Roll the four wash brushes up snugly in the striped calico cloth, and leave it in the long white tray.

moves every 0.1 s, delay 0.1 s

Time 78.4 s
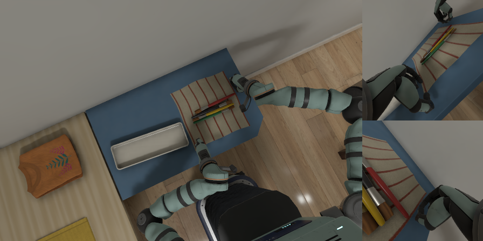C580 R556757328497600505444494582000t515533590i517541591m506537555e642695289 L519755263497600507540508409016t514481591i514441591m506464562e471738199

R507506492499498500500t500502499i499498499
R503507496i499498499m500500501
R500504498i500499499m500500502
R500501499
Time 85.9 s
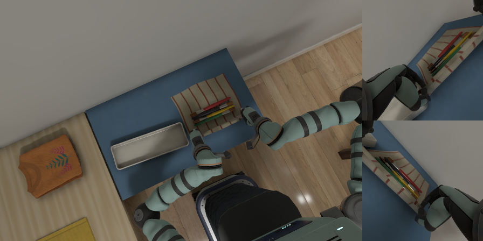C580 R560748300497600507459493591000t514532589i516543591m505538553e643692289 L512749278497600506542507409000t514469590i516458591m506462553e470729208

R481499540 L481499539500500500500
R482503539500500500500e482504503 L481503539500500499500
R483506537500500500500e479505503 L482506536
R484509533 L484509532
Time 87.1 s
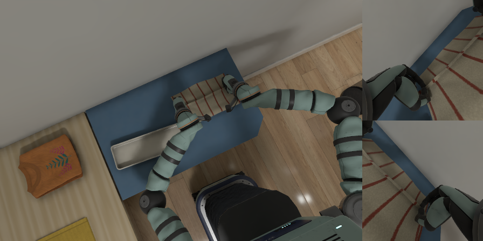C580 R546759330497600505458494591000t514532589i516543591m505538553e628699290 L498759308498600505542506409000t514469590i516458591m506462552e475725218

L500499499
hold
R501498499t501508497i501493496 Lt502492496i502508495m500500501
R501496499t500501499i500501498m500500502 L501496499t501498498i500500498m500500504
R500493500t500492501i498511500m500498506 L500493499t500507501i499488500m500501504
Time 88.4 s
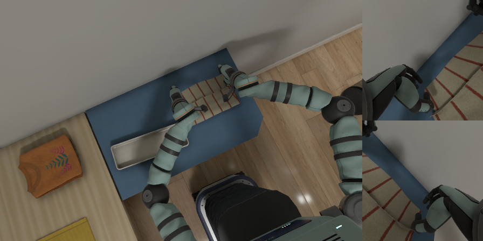C580 R542755340497600507458493591016t514519591i514560591m505537563e622698290 L494755318497600506542507410016t514480590i514440592m505464562e479720223

R499499502 L499499502
hold
hold
R500507502t500502499i500498500 L500508502t500499500i500502499e503498503
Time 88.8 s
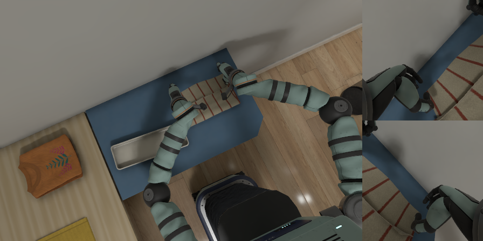C580 R541755341497600507458492591016t514519591i514560591m505537563e622698290 L494755319496600507542508410016t514480590i514440592m505464562e479720224

R500516504t500505499i500495500 L499516504t501495500i501506500e506500504
R500517502t500505500 L499516502
R500512499i500495500 L500512500i500505500
R501505498i500495500 L500506498t500498500i500505500
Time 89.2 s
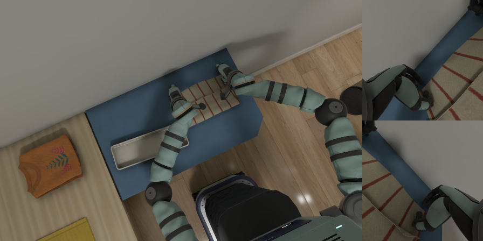C580 R541762343497600507458492591009t514524590i514555592m505537563e620702289 L494762320496600507542508410008t515476590i515446592m505464562e481721224

Ri501495500 Li500505500
R500502500t501501501i501495500 Lt500499501i501505500
Rt500501501i500495500 L500502500t500499501i501505500
Rt500502501i500495500 Lt500498501i501505500
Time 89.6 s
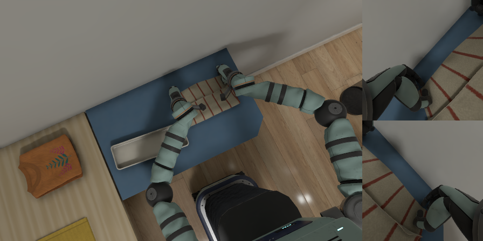C580 R541762342497600507458492591003t514527590i515549592m505537563e620702289 L494762320496600507542508410002t515473589i516452592m505464562e481721224

Rt500502501i500495500 Lt500498501i500505500
Rt500502501i500495500 Lt500497501i500505500
Rt500503501i500495500 Lt500497501
Rt500503501i501496499 Lt500497501i501504499
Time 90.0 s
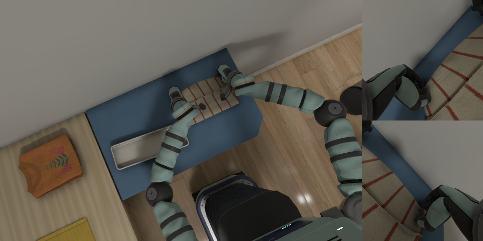C580 R541762342497600507458492591000t514530590i516543591m505537562e619703289 L494762320496600507542508410000t515469589i516457591m505464562e481721225

Rt500503501i501496499 Lt500497501i501504499
Rt500504501 Lt500501501i500501500
R500501499t500501500i500498499 L500501499t500497499i500504498m500500499
R500497499t501505497i501494496m500500498 L500497499t501493497i501508495m500500497
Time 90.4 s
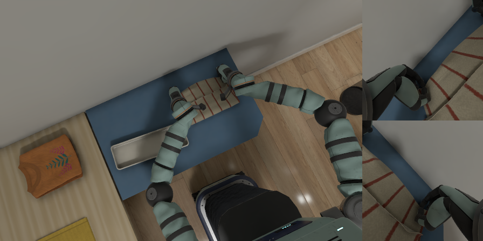C580 R541762342497600507458492591000t514531590i516542592m505537563e620702289 L494762320496600507542508410000t515469590i516458592m505464562e481721225

R501492499t501508496i501491494m500500497 L500492499t501491496i502509494
R501484498t501509495i502490493e501490502 L500485498m500500497
R502479497m500500497e501487502 L501479496i502509494m500500497
R502477495 L502476494
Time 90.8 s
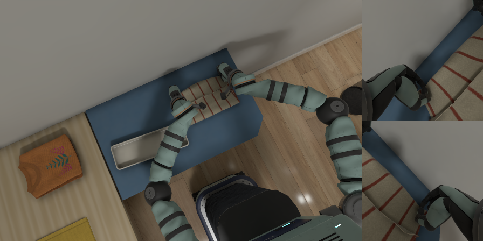C580 R541757342497600507458492591000t515531590i516542592m505537559e621699290 L494757320496600507542508410000t515469590i516458592m505463558e479719224

R502477495m500500497 L502478495m500500497
R501485496 L502486497i502509494
Rm500500497 Lm500500498
Lm500500498
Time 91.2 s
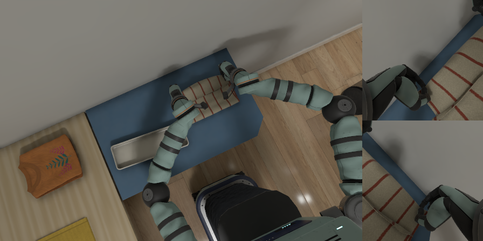C580 R542751341497600507458492591000t514531590i516542592m505537556e623696290 L494751319496600507542508410000t515469590i516458591m505463555e478718225

Rm500500498
Rm500500498 Lm500499498
Rm500501498
hold
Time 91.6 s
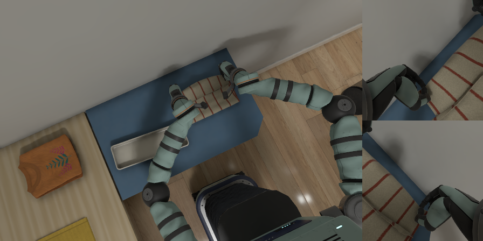C580 R542751341497600507458492591000t514531590i516542592m505537553e623696290 L494751319496600507542508410000t515469590i516458591m505463553e478718225

R503496494 L502496493499500499500
R508491484498500499500 L507491483498500499500
R513489473497500499500 L512488473498500499500
R517489465497500499500 L516489466497500499500
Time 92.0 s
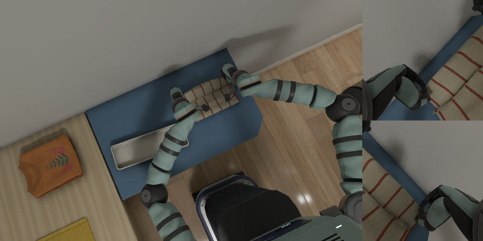C580 R545749335497600505458494591000t514531590i516542592m505538553e628694291 L497749312497600505542506409000t515469590i516458591m505462553e476719222

R518493461497500498500 L517493462497500498500e490507487
R518499462 L517499461497500499500e490508486
R517504463497500499500 L517504463497500499500
R517507464497500499500 L517507464
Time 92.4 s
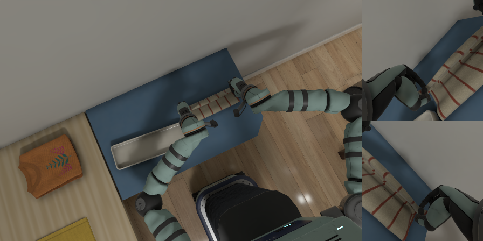C580 R552748319499600502458498591000t514531590i516542592m505538553e637691290 L504748296499600502542502409000t515469590i516458591m505462553e472724215

R515509467498500499500e511500498 L515508468498500499500
R513512471 L513511472
R511513476 L511514476
R509514480 L509515481
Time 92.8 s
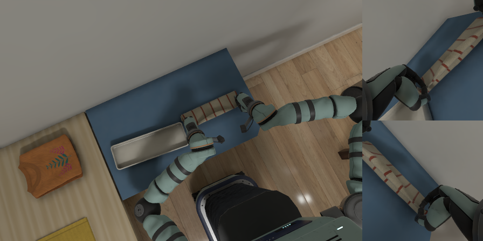C580 R558753306499600501458499591000t514531590i516542592m505538553e642693289 L510754284500600501542501409000t515469590i516458591m505462553e470729209

R507514484 L507513485
R506511488 L506510487
R504506491 L504506491
hold
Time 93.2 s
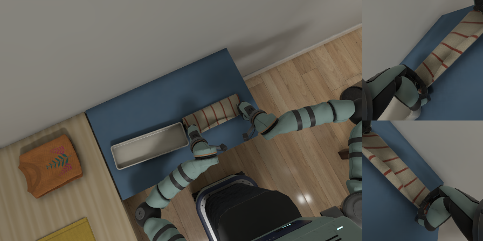C580 R561758301499600500458499591000t514531590i516542592m505538553e643696288 L512759279500600500542500409000t515469590i516458591m505462553e471733206

hold
R500499499
hold
hold
R500497499t501508496i502491494 L500497499i502508494
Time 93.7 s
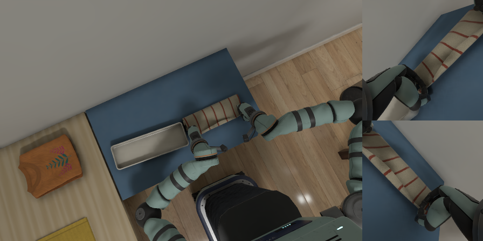C580 R561759301500600500458500591000t514531590i516542592m505538553e643696288 L512759279500600500542500409000t515469590i516458591m505462553e471733206

R500494499t500500501i500501499m500499502 L500495499t500500501i500499499m500500502
R501491498t499486504i498518503m500498504 L501491498t499514505i498481504m500501506
R501488499t499476505i497529503m500499509 L500488499t498524505i497471504m500502507
R496485508t499479503i497526503 L496486507m500501507
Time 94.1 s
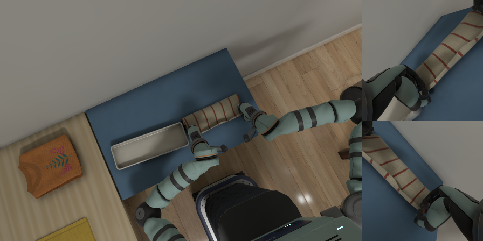C580 R561756301499600500458499591014t514520594i514558595m506536557e644694288 L512756279500600500542500409015t514480595i514442595m505464558e470732207

R491486518500501500500t499487500 L490486517500501500500i498486500
R487492525t499494499 L486491525t499506499
R486498528 L485498528t500503499m500499501
R489500523 L489500523
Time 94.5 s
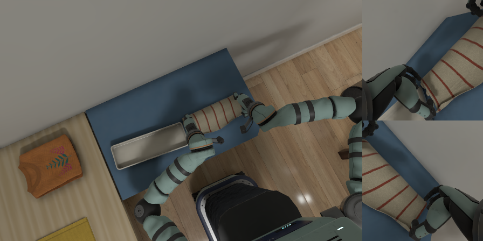C580 R556753311500600500459500591035t513507594i513572595m505536562e639693289 L507753289500600499541499409035t512493595i512428595m505464562e471727211

R493500515 L493500515
R497499506 L497499507
R499499501 L499499501
L500499499
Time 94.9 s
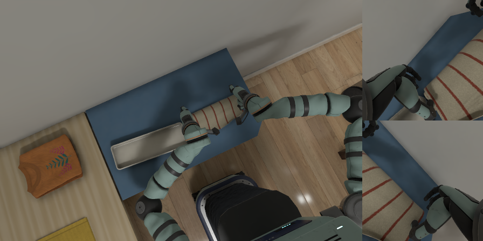C580 R554753315500600500459500591035t513506594i513572595m505536562e637694290 L505753293500600500541500409035t513494594i512428595m505463562e472726213

hold
hold
R503509501500499500500t500504496i500496496 L503509500t500496496i501504496
R506520502e501509499 L505520500500499500500
R505521502t500505497i500496497 L504521500t500496497i500504497
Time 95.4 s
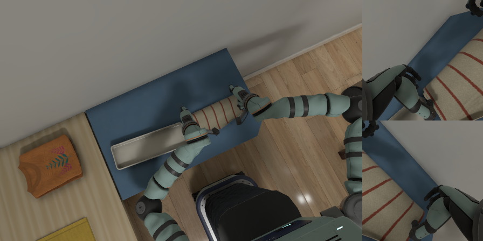C580 R555756316500600500458500591032t513508592i513570593m505536562e638696289 L506757294500600500541500409032t513492592i513431593m505463562e473729212

R501515500t500504499i500497499 L502515500t500496499i500503499
R500508499t501505500i501495500 L501508499t501495500i501505500
Ri501495500 Li501505500
Rt500499500i500495500 Lt500501500i500505500
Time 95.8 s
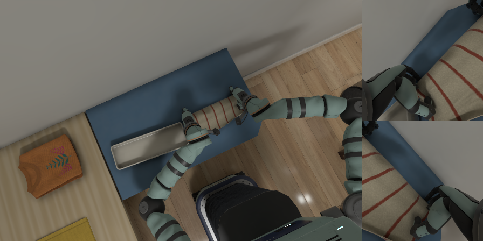C580 R555762316499600500458500591024t513513590i513565591m505536562e638698289 L507762294500600500542500409025t513487590i514436591m505463562e474730212

Ri500495500 Li500505500
Ri500495500 L499502500i500505500
Ri500495500 Li500505500
Ri501495500 Li500505500
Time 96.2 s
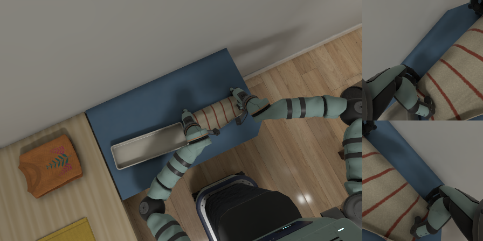C580 R555762316500600500458500591022t513513590i514559592m505536562e638698289 L507762294500600500542500409023t513488590i514442591m505463562e474730212

Ri501495500 Li500505500
Ri501495500 Li500505500
Ri500495500 Li500505500
Ri500495500 Li500505500
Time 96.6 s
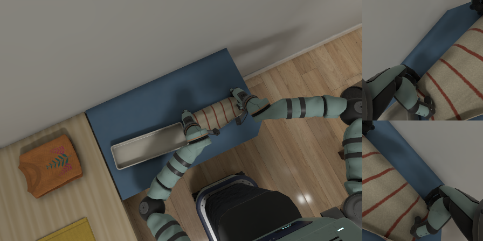C580 R555762316500600500458500591019t512513590i515553592m505536562e638698289 L507762294500600500542500409020t513488590i515447592m505463562e474730212

Ri500495500 Li501505500
Ri501495500 Li501505500
Ri501495500 Li501505500
Ri501495500 Li500505500
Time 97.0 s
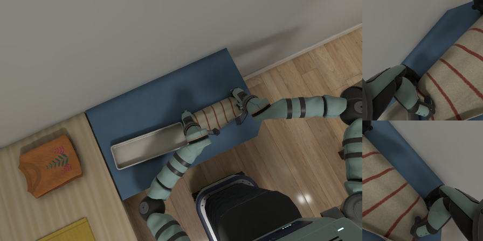C580 R555762316500600500458500591016t512513590i516547592m506536562e638698289 L507762294500600500542500409017t513488590i516453592m505463562e474730212

Ri500495499 Li500505499
Ri500495499 Li500505499
Ri501495498 Li501505498
Rt501503500i501497498 Lt501496500i501503498m500500499
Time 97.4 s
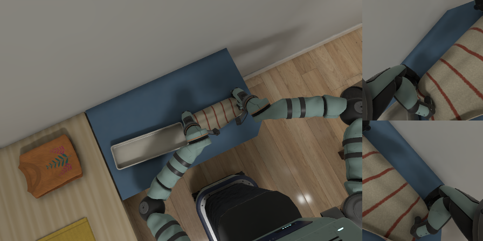C580 R555762316500600500458500591013t513513590i516542592m506536562e638698289 L507762294500600500542500409014t513488590i516459591m505463562e474730212

Rt501509499i501494495m500500498 Lt501490499i502506495m500500497
Rt502513498i502491493m500500497 Lt501487498i502509494
Rt501511498i502491494 Lt501488498i502509494m500500497
R500496499t501510499m500500497 L500496499t501491498m500500497
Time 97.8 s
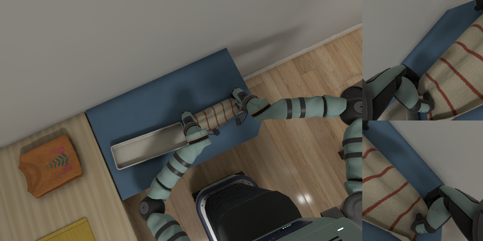C580 R555762316500600500458500591002t514522589i517536588m506536560e638698289 L507762294500600500542500409001t514478589i517465587m505463560e474730212

R501491499t501508498i502492495 L499491499t501492498
R501485499t501508497m500500497 L499485499t501492496m500500497
R501479499t501509496i502491493 L499479498t502492496
R501473499t502509495m500500497 L500473498t502492495i502509493m500500498e496487507
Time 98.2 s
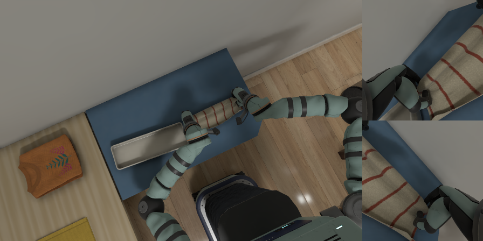C580 R555758317499600500458500591000t514525591i517538591m506537557e639695289 L506758294500600500542500409000t513474590i517462590m506463556e473729213

R500471499 L500471498m500500498
R501481499m500500498 L500482498t502491495m500500498
Rm500501498 L500493499m500499498
R500499499
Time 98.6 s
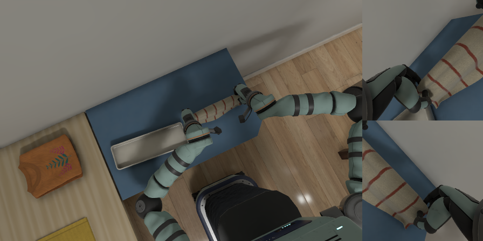C580 R556749317499600500458500591000t514526591i517539591m506537554e640691290 L506749294500600500542500409000t513474591i517462590m506463554e472725215

hold
hold
hold
hold
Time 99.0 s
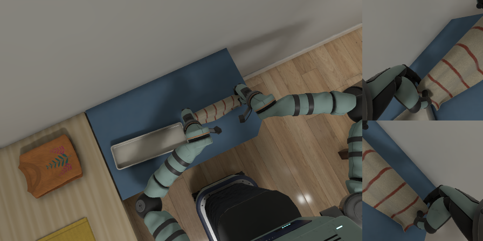C580 R556749317500600500458500591000t514526591i517539591m506538553e640691290 L506749294500600500542500409000t513474591i517462590m506462553e472725215

hold
hold
hold
hold
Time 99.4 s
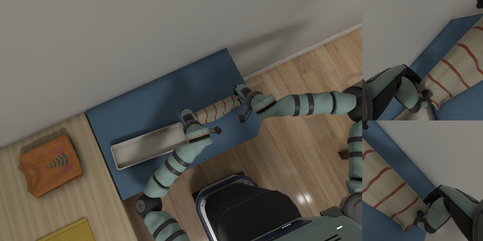C580 R556749317500600500458500591000t514526591i517539591m506538553e640691290 L506749294500600500542500409000t513474591i517462590m506462553e472725215

hold
hold
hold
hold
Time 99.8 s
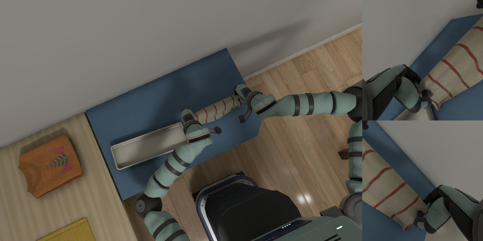C580 R556749317500600500458500591000t514526591i517539591m506538553e640691290 L506749294500600500542500409000t513474591i517462590m506462553e472725215

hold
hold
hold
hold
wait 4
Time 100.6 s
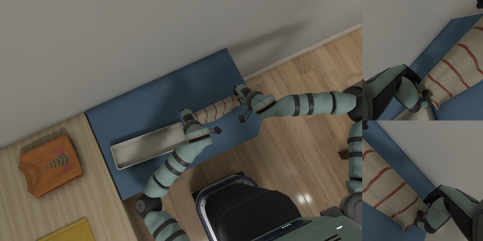C580 R556749317500600500458500591000t514526591i517539591m506538553e640691290 L506749294500600500542500409000t513474591i517462590m506462553e472725215

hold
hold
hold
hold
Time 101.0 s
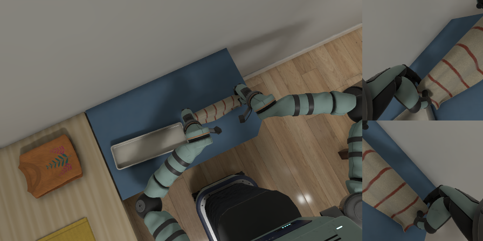C580 R556749317500600500458500591000t514526591i517539591m506538553e640691290 L506749294500600500542500409000t513474591i517462590m506462553e472725215

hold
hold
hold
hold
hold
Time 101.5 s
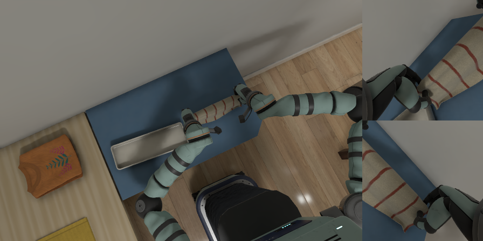C580 R556749317500600500458500591000t514526591i517539591m506538553e640691290 L506749294500600500542500409000t513474591i517462590m506462553e472725215

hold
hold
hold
R494487496 L494487496
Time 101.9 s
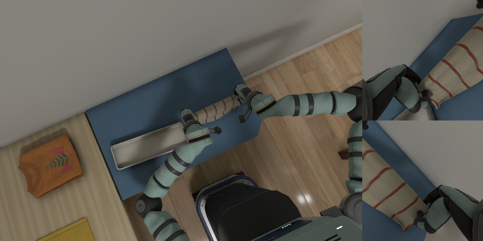C580 R556749317500600500458500591000t514526591i517539591m506538553e640691290 L506749294500600500542500409000t513474591i517462590m506462553e472725215

R486477492501500500500 L486478492501500500500
R473480484504501501500 L472481486504501501500
R461488477506502502500 L459488480506502503500
R455494474507502503500 L454494478507502503500
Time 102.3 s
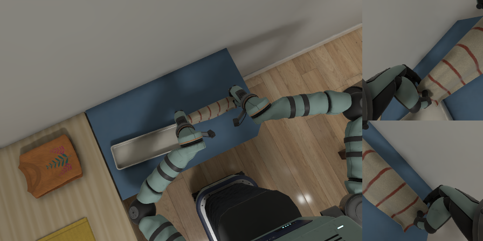C580 R544742311498600505460495591000t514526591i517539591m506538553e629689291 L495742289498600505541506409000t513474591i517462590m506462553e463722206

R455497474508502503500t502509495e453504498 L453498478507502503500
R456498475508502503500e451504494 L453499478507502503500
R456498475507502504500e451506491 L454499478507502503500
R456498474507502504500 L455499477507502503500
